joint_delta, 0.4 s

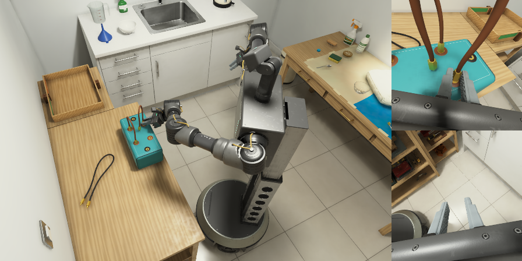R joints 15 96 -124 67 65 22 -73, 169 -776 120, 64 9 -77, 15 -99 0, 30. L joints 76 -19 -107 59 -56 -61 -19, 646 -123 153, 85 3 -53, 3 -100 0, 15. Torso joints 832. Base. Camera 241 893 1428, 6 -62 -78, -99 -15 4

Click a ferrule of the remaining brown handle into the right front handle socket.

R501503511503487507496500 L479505506478545515441485 T498 B500500500
